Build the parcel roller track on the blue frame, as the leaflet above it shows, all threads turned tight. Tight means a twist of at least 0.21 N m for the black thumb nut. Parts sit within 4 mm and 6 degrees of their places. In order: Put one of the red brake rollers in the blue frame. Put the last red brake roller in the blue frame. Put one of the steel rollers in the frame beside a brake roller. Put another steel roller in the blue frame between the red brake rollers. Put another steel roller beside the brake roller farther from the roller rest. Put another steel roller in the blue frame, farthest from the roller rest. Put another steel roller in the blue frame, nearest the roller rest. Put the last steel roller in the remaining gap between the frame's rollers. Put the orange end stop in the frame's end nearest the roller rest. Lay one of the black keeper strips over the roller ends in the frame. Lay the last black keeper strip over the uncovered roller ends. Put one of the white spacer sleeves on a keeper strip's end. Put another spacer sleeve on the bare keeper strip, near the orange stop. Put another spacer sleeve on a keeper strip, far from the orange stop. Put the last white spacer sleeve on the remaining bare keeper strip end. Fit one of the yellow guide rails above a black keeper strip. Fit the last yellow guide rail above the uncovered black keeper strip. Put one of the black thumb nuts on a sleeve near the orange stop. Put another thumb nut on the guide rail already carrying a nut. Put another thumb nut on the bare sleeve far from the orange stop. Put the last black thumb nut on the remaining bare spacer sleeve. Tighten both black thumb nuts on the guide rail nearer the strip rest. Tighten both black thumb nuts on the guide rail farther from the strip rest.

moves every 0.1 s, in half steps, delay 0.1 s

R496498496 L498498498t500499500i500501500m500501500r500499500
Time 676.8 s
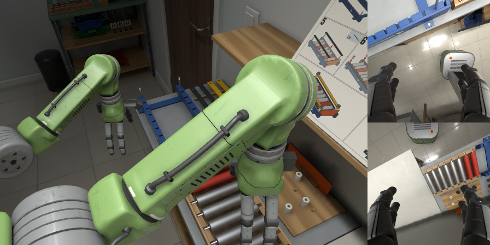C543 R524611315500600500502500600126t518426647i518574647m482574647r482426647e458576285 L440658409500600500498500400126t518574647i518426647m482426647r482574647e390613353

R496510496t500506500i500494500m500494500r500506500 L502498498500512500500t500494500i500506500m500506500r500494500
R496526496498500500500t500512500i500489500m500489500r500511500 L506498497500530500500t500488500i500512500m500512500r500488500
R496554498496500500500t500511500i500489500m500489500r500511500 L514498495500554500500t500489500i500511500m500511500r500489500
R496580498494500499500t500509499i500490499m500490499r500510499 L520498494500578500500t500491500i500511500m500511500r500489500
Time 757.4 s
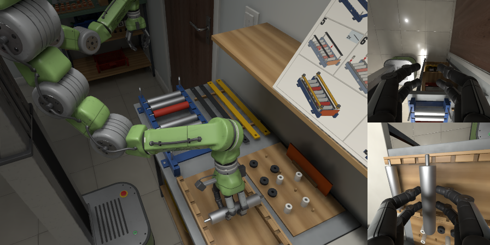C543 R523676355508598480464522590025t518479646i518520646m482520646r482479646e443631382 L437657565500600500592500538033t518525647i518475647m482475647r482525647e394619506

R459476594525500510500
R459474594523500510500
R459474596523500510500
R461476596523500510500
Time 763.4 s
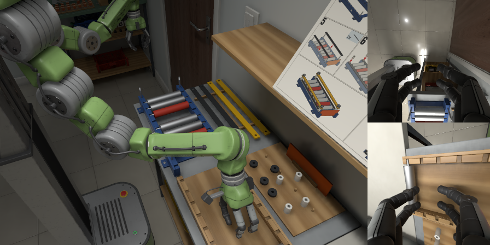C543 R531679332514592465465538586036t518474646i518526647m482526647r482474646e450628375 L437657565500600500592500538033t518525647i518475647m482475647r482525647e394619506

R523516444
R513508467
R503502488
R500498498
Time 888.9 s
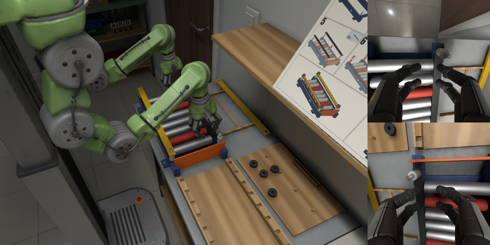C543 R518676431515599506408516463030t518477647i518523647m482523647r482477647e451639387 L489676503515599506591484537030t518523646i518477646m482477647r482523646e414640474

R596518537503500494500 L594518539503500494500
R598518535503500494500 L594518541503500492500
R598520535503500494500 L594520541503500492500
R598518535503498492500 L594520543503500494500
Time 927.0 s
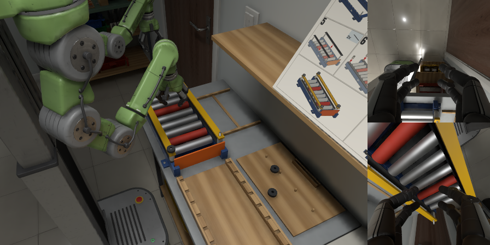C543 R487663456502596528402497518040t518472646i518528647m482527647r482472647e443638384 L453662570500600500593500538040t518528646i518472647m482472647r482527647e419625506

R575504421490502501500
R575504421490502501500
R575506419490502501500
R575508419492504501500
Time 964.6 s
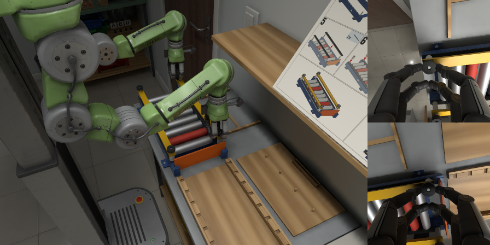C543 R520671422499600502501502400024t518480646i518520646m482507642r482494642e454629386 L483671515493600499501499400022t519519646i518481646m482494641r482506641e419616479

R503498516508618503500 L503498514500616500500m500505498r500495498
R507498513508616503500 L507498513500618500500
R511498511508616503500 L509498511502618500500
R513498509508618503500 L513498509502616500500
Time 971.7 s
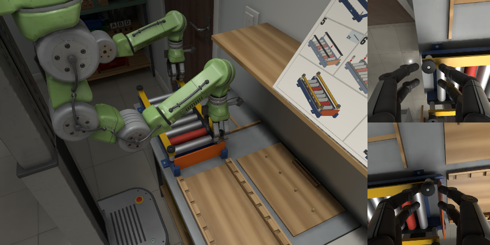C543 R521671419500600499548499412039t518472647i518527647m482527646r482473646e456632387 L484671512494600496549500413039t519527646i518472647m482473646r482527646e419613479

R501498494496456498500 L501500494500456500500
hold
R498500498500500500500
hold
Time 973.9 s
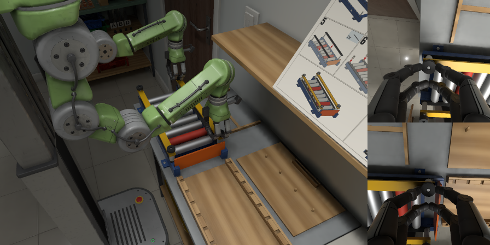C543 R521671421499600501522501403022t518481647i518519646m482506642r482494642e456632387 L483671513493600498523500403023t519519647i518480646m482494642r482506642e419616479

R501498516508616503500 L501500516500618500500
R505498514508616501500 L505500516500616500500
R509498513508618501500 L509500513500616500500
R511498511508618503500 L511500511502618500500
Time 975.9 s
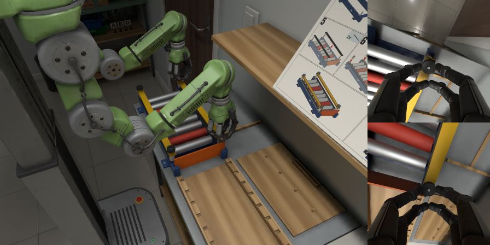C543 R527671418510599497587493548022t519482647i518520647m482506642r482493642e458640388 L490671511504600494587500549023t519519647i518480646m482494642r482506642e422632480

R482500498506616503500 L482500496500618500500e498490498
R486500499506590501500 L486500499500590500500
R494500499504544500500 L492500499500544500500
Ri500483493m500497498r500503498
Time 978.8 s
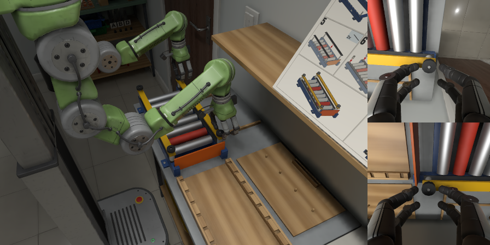C543 R529670424512599507439501579040t519472646i518528647m482527646r482473646e457635387 L491671517505600504439500579039t518528647i518473647m482473646r482527647e421623479

R485500509492382497500 L485500509500384500500
R484500505493384495500 L482498506502384500500
R482500502494384497500 L482498502502384500500
R482498498492384497500 L482498498500384500500
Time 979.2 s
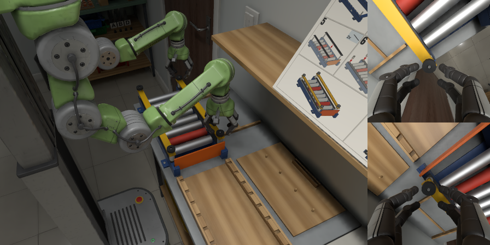C543 R525671426506599510400506502040t519472646i518528647m482527646r482473646e456632387 L488671519500600507400499502039t518528647i518473647m482473646r482527647e420619479

R482500496494384497500 L482498496500384500500
R483502492494384497500 L483500492500382500500
R485500487492384497500e498492498 L485500489500382500500e500482500
R489500485492384497500 L487500485500384500500
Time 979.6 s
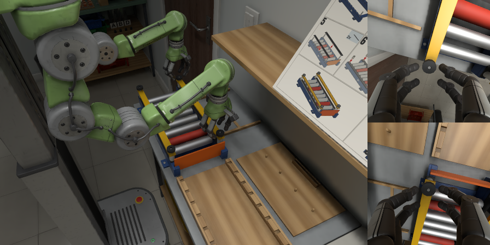C543 R522671424501600507435506424040t519472646i518528647m482527646r482473646e455629386 L484671517494600504435499424039t518528647i518473647m482473646r482527647e420614479

R493500485494384497500e500494500 L493500485500384500500e500490500
R494502482494384497500e500502500 L496500482500384500500e502500500
R498502482492382497500e500506500 L498500482500382500500e500500500
R502502484492382497500e502504502 L500500482500382500500e500500500
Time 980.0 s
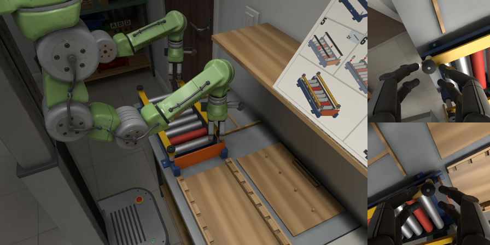C543 R521671421500600501517501401040t519472646i518528647m482527646r482473646e455629386 L483671514493600498517500402039t518528647i518473647m482473646r482527647e419613479

R505500486492382497500e502504502 L504502484500382500500e500496500
R505500487494410499500 L505500487500410500500
R501498494498456500500 L501498494500456500500
hold
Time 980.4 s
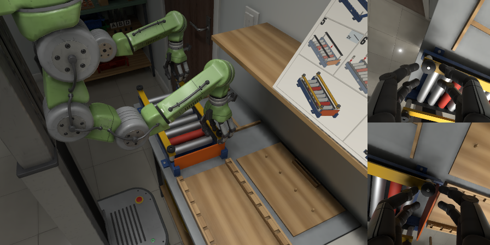C543 R522672418501600497572497431040t519472646i518528647m482527646r482473646e455629386 L484671511495600494573500431039t518528647i518473647m482473646r482527647e419611479

hold
hold
Rt500505500i500494500m500495500r500505500 Lt500494500i500506500m500505500r500494500
R498500498t500511500i500489500m500489500r500510500 Lt500488500i500512500m500511500r500489500
Rt500508500i500492500m500492500r500508500 Lt500497499i500505499m500504499r500495499
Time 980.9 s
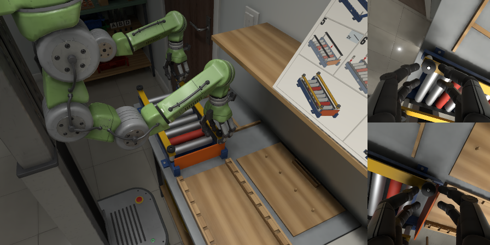C543 R522672418501600497572497431030t519477646i518523647m482523646r482477646e455629386 L484671511495600494573500431029t518522647i518477647m482477647r482522647e419611479

Rt500503499i500493498m500494499r500506499 Lt500493498i500511497m500511497r500489497
Rt500507497i500487495m500490496r500510496 Lt500488495i500518493m500515494r500485494
Rt500513495i500480492m500484493r500516493 Lt500486495i500520492m500517494r500483493
Lt500485495i500521492m500513495r500487495
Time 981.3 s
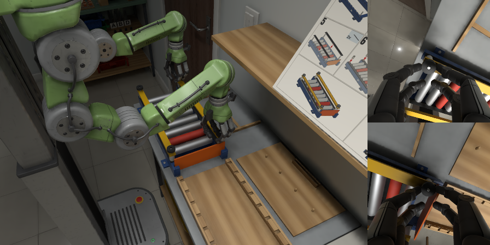C543 R522672418501600497572497431024t519480646i518520646m482510643r482489643e455629386 L484671511495600494573500431025t518520646i518479646m482492642r482507642e419611479

Rt500515495i500480492m500490496r500510496e496492498 Lm500507498r500493498
R496498502502526500500m500494498r500506498 L496498502500526500500
R493498509504574502500r500505499 L493498509500574500500
R491498513506606501500 L491498513500606500500
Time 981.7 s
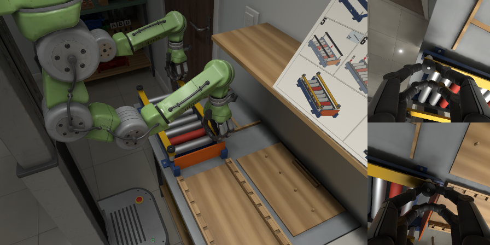C543 R521672419500600499552499415023t519480646i518520646m482506641r482494641e455629386 L484671512494600496553500415024t518520646i518480646m482493642r482506642e419612479

R493498515508614501500 L494498517502616500500
R497498514508616503500e500496500 L498500516500618498500e502530502
R501498516508618503500e502494500 L501498516500618500500e500520502
R505498514506618503500 L503498516500616500500
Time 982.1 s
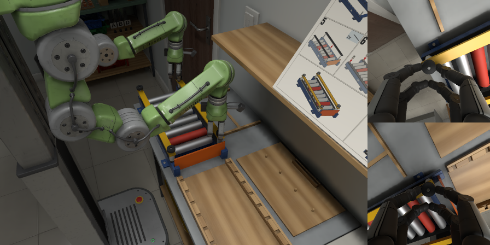C543 R521672423500600505468504405023t518480646i518519646m482506642r482494642e455630386 L483671516493600502468500405024t518520647i518481646m482493642r482506642e420617479

R507498513508618503500 L507498513500616500500
R511498511508618503500e502510502 L511498511500618500500e504536502
R515498507508616503500 L513498507500618500500
R514498503506616501500 L514498505500616498500
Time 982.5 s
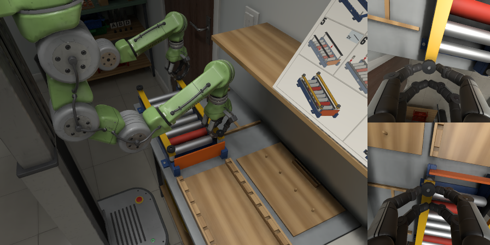C543 R523672426503599510407506465023t518480647i518519646m482506642r482494642e456633387 L486671519497600506406499465024t518520647i518480646m482493642r482506642e420623479

R516498499506618501500 L516500501500616498500
R516498495508618503500 L516498497500618500500
R515498491508616503500i500482494r500506498 L515498493500618500500
R513498489506618503500 L513500489500618500500
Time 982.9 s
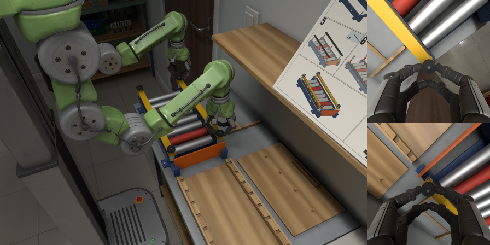C543 R527672426510599509414504550023t518480646i518519646m482506642r482494642e457637387 L490672518503600506414500551024t518520647i518480646m482493642r482506642e421627480

R509498485506616503500 L511498487500616498500
R506498483508616501500 L507498485500616498500
R502500482508618501500 L504498484500616500500
R498500482506618503500i500480493 L500498482500618500500
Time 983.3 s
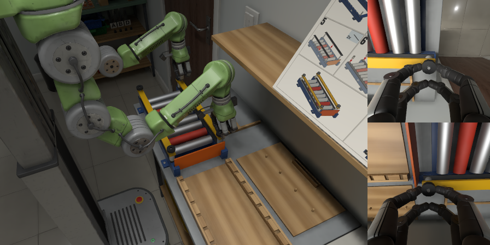C543 R529671422514599504484498599023t518481646i518520646m482506642r482494642e457639387 L492672515507600501484500599024t518520647i518480646m482493642r482506642e422629480

R496500482507616505500 L496498482500618498500
R492500483508616503500 L492500483500616498500
R488500483508616503500 L491498485500616500500
R487500487508616503500 L487498487500618500500
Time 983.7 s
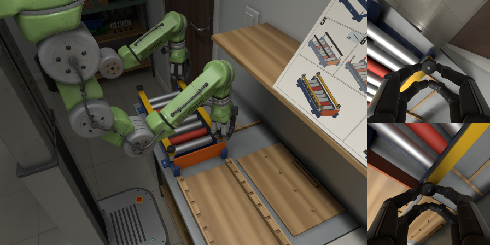C543 R528672418512599498567494574023t518482646i518521647m482506642r482494642e458640387 L491672512506600495566500575024t518520647i518480646m482493642r482506642e422631480

R485500491506616503500i500478491 L485500489500616500500
R483500494506616503500e500494500 L483500494500616500500e502494500
R482500498508616501500e498488498 L482500496500616500500e500494500
R486500497506590501500e496488498 L486498497500590500500e500502500
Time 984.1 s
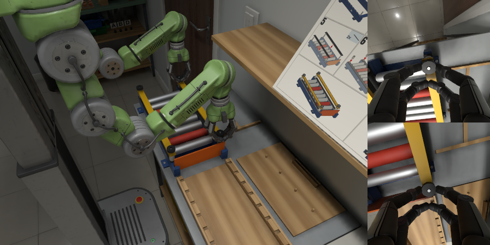C543 R525672417506600496600494495023t518481646i518520647m482506642r482494642e457639387 L487672510500600493600500496023t518520647i518480646m482493642r482506642e422631480

R492500499502544502500e500496498 L492498499500544500500e502502502
Re502498500 Le502502502
hold
hold
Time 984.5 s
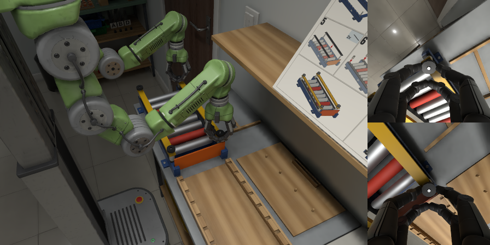C543 R524672417504600496597495476023t518481646i518520647m482506642r482494642e457638387 L486672510499600493597500476023t518520647i518480646m482493642r482506642e422632480

hold
R500498498t500507498i500489497m500497499r500503499 Lt500493498i500510497m500503499r500497499
Rt500499500i500499500m500499500r500501500 Lt500499500i500501500m500501500r500499500
Ri500501500m500501500r500499500 Lt500501500i500499500m500499500r500501500
Rt500499500i500502500m500502500r500498500 Lt500501500i500499500m500498500r500502500
Rt500499500i500502500m500502500r500498500 Lt500502500i500498500m500498500r500502500
Rt500498500i500503500m500503500r500497500 Lt500502500i500498500m500497500r500503500
Rt500492500i500506500m500513502r500486502 Lt500507499i500493499m500487502r500514502
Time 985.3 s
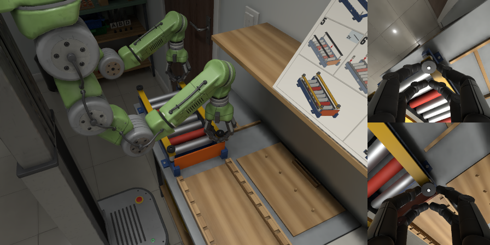C543 R524672417504600495597495476029t518478647i518523647m482509642r482492643e457638387 L486672510498600493597500477029t519522647i518477647m482491643r482508643e422632480

Ri500504499m500515503r500484503 Lt500505500i500495500m500485503r500516503
Rt500496500m500513503r500486503 Lt500503500i500497500m500487503r500514503
Rt500501500m500508502r500492502 Lm500492502r500508502
R502498498498474498500m500505501r500496501 L502498500500474500500m500495501r500505501
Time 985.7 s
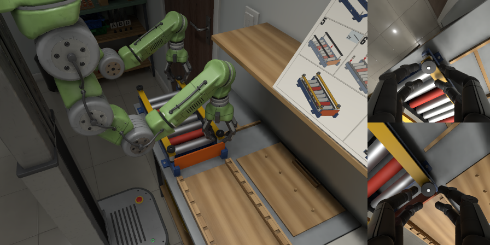C543 R524672417504600495597495476040t518471647i518527646m482523645r482476646e457638387 L486672510498600493597500477039t519528647i518472647m482476646r482524646e422632480

R508496499496426496500t500501500m500503501r500497501 L510498499500426500500
R512496501494394497500 L514498501500394500500
R514496503494384497500 L514496503500384500500
R513496507494384497500 L513496507500384500500
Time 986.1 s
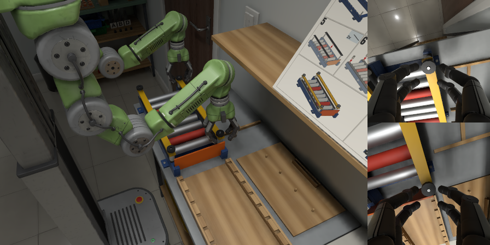C543 R526672417509599496594493534038t518473647i518527646m482527647r482473647e457638387 L489672510502600493594500534039t519528647i518472647m482473646r482527646e422629480

R511496511492384497500 L511496509500384500500
R507496513492384497500 L507498511500384500500
R505496514494384497500 L505498514502384500500
R501498514494384497500 L501498516500384500500
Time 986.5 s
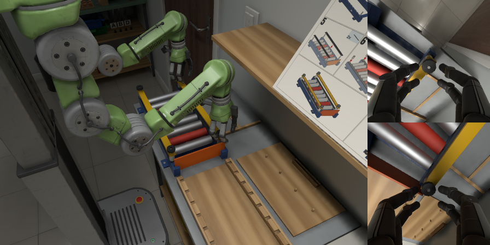C543 R529671420513599500533495594038t518473647i518527646m482527647r482473647e457636387 L492671513507600497533500594039t519528647i518472647m482473646r482527646e421627480

R497498514492384497500 L498498516500384500500
R493498515492384497500 L493500515500384500500
R491498515494384497500 L489498513500384500500
R487500513494384497500 L487498511500382500500
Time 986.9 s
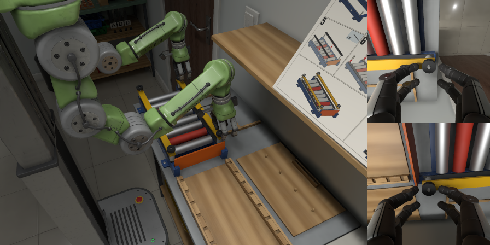C543 R529671424512599506448501585038t518473647i518527646m482527647r482473647e456635387 L491671517506600504448500585039t519528647i518472647m482473646r482527646e420624479

R485498509494384497500 L485498509500382500500
R482500506492384497500 L482498506500384500500
R482500502492384497500e500494500 L482498504500384500500e500488500
R482500498494384497500 L482500500500384500500
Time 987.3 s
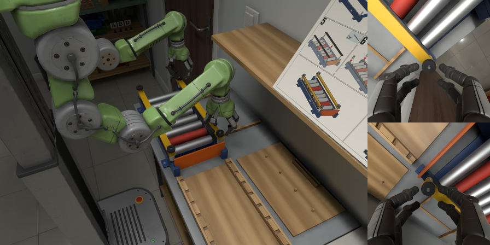C543 R525671426507599509401506514038t518473647i518527646m482527647r482473647e456633387 L488671519501600507401500514039t519528647i518472647m482473646r482527646e420620479

R484500496494382497500 L484500496500382500500
R483500492494382497500 L483498492500382500500
R485500487494384497500 L485498487500384500500
R489500485492384497500 L487498485500384500500
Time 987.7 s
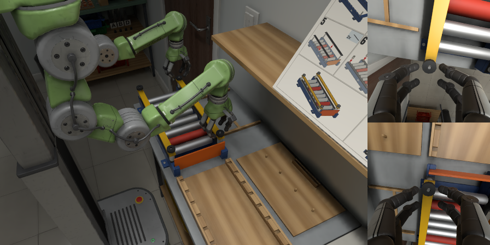C543 R522671425501600508427506432038t518473647i518527646m482527647r482473647e455629386 L484671518495600505427500432039t519528647i518472647m482473646r482527646e419615479

R490502483492382497500 L490500483500382500500
R494502482494384497500e498490498 L494502482500384500500e502494502
R498502482494384497500e500502500 L498502482500384500500e504506502
R502500484492384497500e502506502 L502500484500384500500e502500502
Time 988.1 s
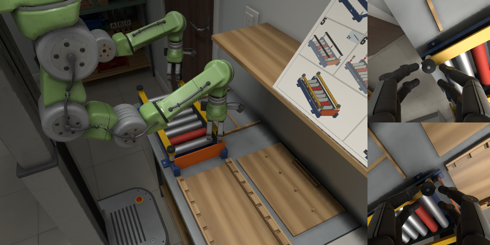C543 R520672421499600502506502400038t518473647i518527646m482527647r482473647e454627386 L483672514493600499506500400039t519528647i518472647m482473646r482527646e419613479

R507500485492382497500 L507500485500382500500e502498502
R505500487494408497500e500490500 L505500487500408500500e502502502
R499500494498456498500 L501498494500456500500
R498500498
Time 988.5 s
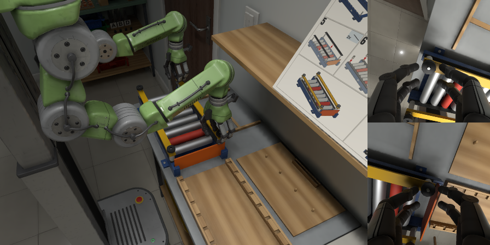C543 R522672418502600497571497430038t518473647i518527646m482527647r482473647e453626385 L484672511495600495572500430039t519528647i518472647m482473646r482527646e419613479

hold
hold
L498500498500500500500
hold
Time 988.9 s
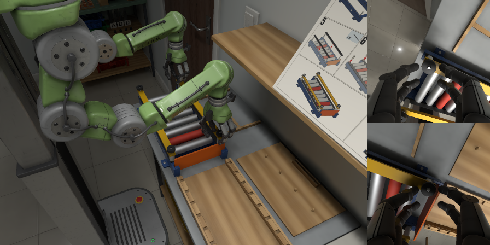C543 R522672418502600497572497431038t518473647i518527646m482527647r482473647e453626385 L484672511495600495573500431039t519528647i518472647m482473646r482527646e419613479

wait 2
Rt500506500i500495500m500494500r500506500 L500498500t500494500i500506500m500505500r500495500
R498498500t500511500i500490500m500489500r500512500 Lt500488500i500511500m500510500r500489500
Rt500503499i500496499m500495499r500505499 Lt500496499i500505499m500504499r500496499
Rt500508497i500487496m500487496r500514495 Lt500491497i500514496m500514496r500486496
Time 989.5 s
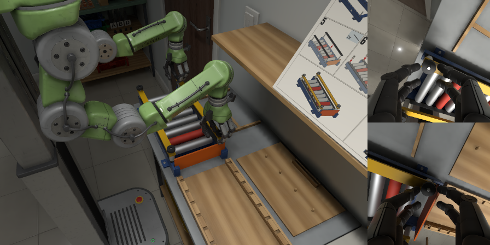C543 R522672418502600497572497431027t518479647i518522647m482520647r482480647e453626386 L484672511495600495573500431027t519521647i518478647m482479646r482521646e419613479

Rt500515494i500477491m500479491r500521491 L498498498t500484493i500524490m500522491r500479491
Rt500520492i500472488m500475488r500525488 Lt500480492i500529487m500525489r500475489
Rm500484492r500516492 Lt500481492m500516492r500484492
Rt500521492i500471488m500486494r500514494e502488502 Lt500479491i500530486m500513494r500486494
